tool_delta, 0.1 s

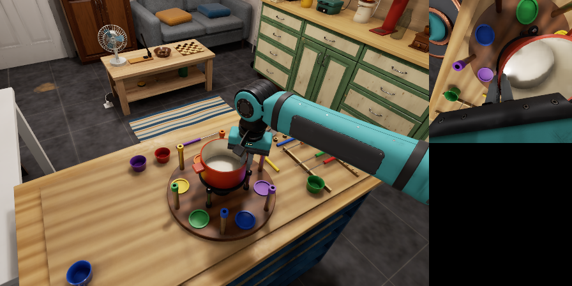R 108 562 513, 0 100 0, -97 0 23, 5. Camera 726, 2 68 73, 100 -3 0

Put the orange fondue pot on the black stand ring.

R500501501499499500515
